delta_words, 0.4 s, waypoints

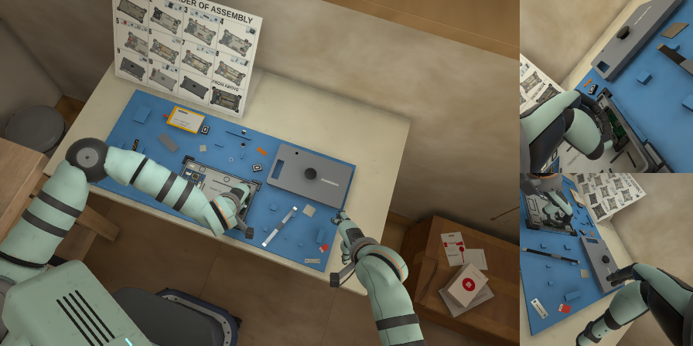R 218 871 176, 0 100 0, -15 0 99, 81, tips 13 -10 103, 18 89 104, 3 90 105. L -17 987 301, 0 100 0, -37 1 -93, 0, tips 15 -35 87, 16 -46 88, 5 -36 60. Base. Camera 996, 3 93 36, 100 -3 0

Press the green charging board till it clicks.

R right 1 down 1 away 1 tipaway 0t500500500i500500500 L down 5 near 1 tipaway 0 open 1t501497500i500504501m500500497 B500500500
